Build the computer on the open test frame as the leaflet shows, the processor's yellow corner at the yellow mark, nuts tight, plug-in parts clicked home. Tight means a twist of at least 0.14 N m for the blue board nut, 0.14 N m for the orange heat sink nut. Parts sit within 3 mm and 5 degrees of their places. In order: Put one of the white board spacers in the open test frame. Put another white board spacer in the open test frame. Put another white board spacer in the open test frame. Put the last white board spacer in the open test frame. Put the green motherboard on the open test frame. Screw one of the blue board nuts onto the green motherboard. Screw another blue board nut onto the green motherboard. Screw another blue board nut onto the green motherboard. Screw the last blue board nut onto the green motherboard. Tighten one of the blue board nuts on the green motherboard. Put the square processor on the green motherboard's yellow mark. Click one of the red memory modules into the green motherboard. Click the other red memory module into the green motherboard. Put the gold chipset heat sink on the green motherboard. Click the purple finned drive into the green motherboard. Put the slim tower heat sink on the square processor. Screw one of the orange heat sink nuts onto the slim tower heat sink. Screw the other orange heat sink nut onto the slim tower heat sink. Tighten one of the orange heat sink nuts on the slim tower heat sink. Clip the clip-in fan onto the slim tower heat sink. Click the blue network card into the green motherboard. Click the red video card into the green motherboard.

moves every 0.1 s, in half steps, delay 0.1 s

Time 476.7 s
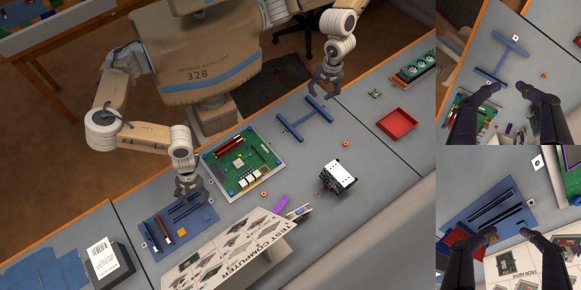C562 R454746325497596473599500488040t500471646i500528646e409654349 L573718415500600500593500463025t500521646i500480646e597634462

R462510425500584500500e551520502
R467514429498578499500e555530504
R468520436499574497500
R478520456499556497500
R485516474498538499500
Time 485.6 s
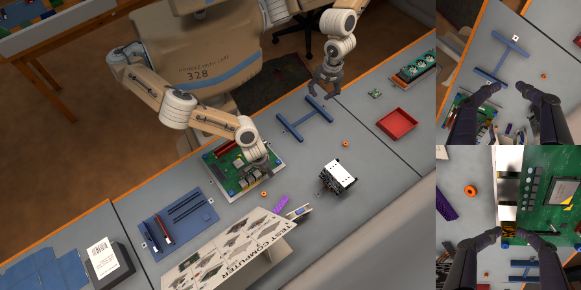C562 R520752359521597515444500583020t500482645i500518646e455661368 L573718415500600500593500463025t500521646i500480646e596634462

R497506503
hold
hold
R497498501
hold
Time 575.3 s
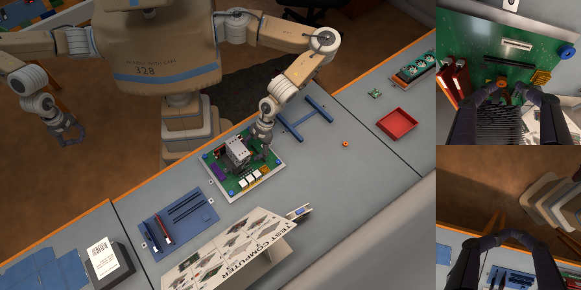C562 R351718377500600500566500575000t500496638i500505644e310634409 L510751374473591468576499435030t500520646i500474648e568674432

Rt500494503i500504503 L473498540i500512497
Ri500503502 L456498529i500505499
Rt500508497i500487493 L466498498i500499501
Rt500526485i500463471 L473498478i500497501
Rt500537471i500453448 L466496476500502502500
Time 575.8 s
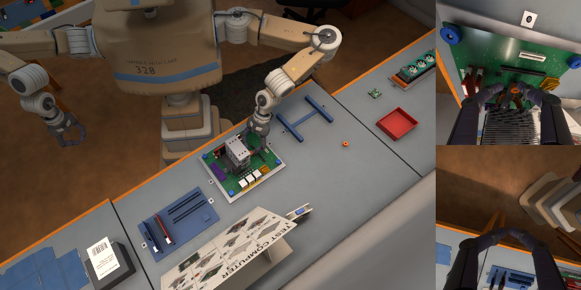C562 R352718377500600500566500575000t500491641i500506646e310634408 L507751380474591468576499435023t500523647i500484646e568674433

Rt500529478i500459460 L484496471t500493498i500498500
Rt500521485i500464470 L523496461t500491498
Rt500514491i500470478 L540496475
Rt500508494i500478485 L532496506t500499500
Rt500503498i500485492 L524498526t500501500
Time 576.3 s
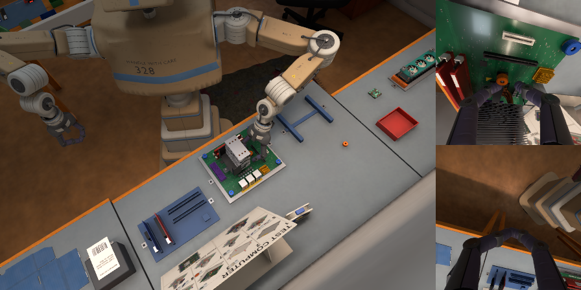C562 R351718377500600500566500575000t500498638i500505644e310634409 L508751371472591468575500434022t500518646i500480647e566674429

Rt500498501i500494498 L532500530
Rt500494504i500504503 L520498525i500509498
Rt500495503 L494498524t500501500i500511497
L481498519i500507498
Rt500517491i500475483 L487496511i500501500
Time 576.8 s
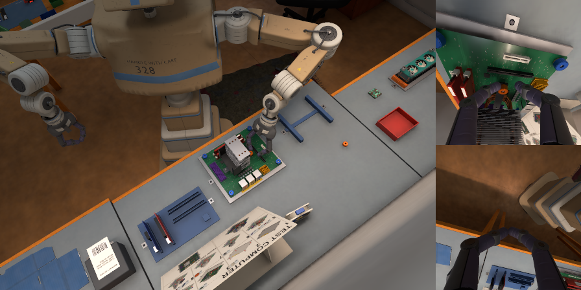C562 R352718377500600500566500575000t500491642i500508646e310634409 L512751377472591468576500434023t500519646i500481646e569674436

Rt500533478i500456459 Li500498501
Rt500536470i500454447
Rt500529477i500458458
Rt500522483i500463467
Rt500515489i500468475
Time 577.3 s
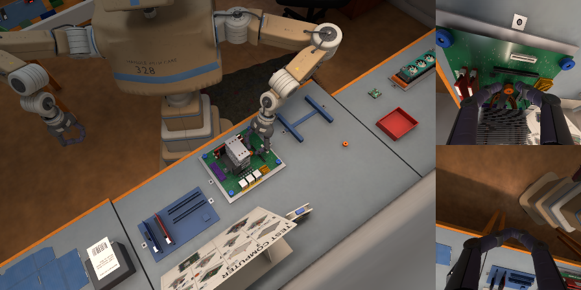C562 R352718377500600500566500575000t500498638i500506644e310634409 L511751379473591468575500434023t500520646i500481647e569674436

Rt500509493i500475483
Rt500504497i500482490
Rt500501500i500491496
Rt500495503i500501502
Rt500494503i500504503
hold
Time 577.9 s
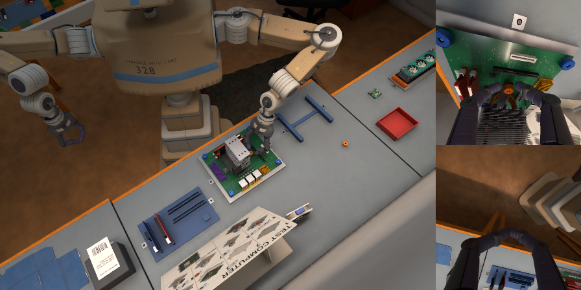C562 R352718377500600500566500575000t500494640i500506645e310634409 L510751379473591468575500434023t500520646i500481647e569674436

Rt500511495i500482489
Rt500529482i500460466
Rt500537470i500453446
Rt500531475i500457455
Rt500524481i500462464
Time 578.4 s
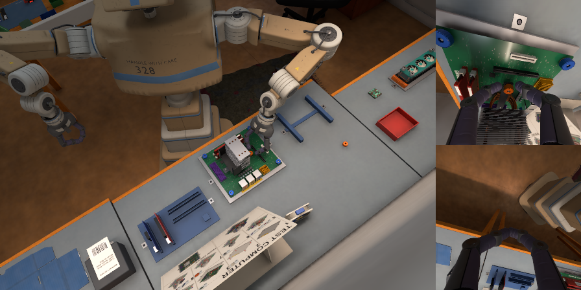C562 R352718377500600500566500575000t500496639i500504644e310634409 L510751379473591468575500434023t500520646i500481647e569674436

Rt500517488i500467473
Rt500511493i500473481
Rt500506496i500480488
Rt500501500i500488495
Rt500496502i500498500
Rt500494504i500504503
Ri500503502
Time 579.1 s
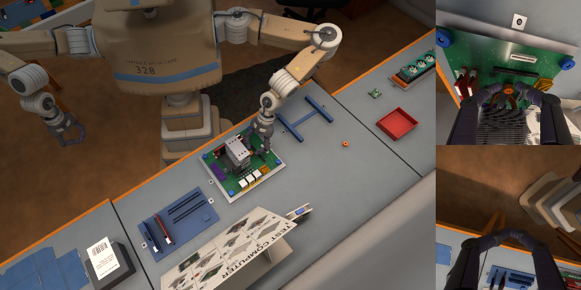C562 R352718377500600500566500575000t500494640i500506645e310634409 L510751379473591468575500434023t500520646i500481647e569674436

hold
Rt500516492i500477485
Rt500532478i500457461
Rt500536469i500454447
Rt500530475i500458457
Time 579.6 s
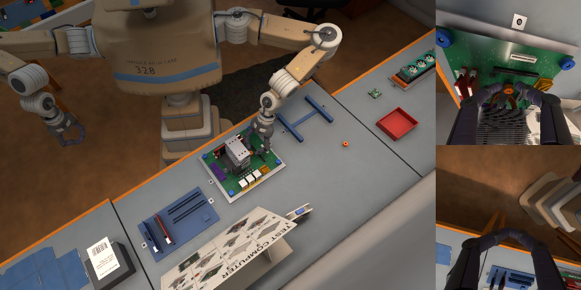C562 R352718377500600500566500575000t500495641i500504644e310634409 L510751379473591468575500434023t500520646i500481647e569674436

Rt500524482i500462466
R506496496498500498500t500517487i500468473
R517496487496502498500t500498498i500490492
R536494468494504494500t500477504i500517503
R557490452493506489500t500473505i500526506
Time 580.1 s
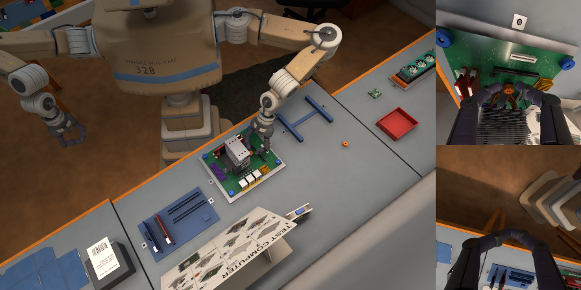C562 R353718376501600499566500575000t500496638i500505643e311634408 L510751379473591468575500434023t500520646i500481647e569674436

R572488439489508487500 L500488502
R581486431487508487500t500491503i500514503 L500476502
R581488429485508487500t500499502i500503500 L500462504502500498500
R581490429485508485500t500502501i500499499e553498463 L501448508506500494500
R579496431485508485500t500503501i500497499 L505432514513500489500
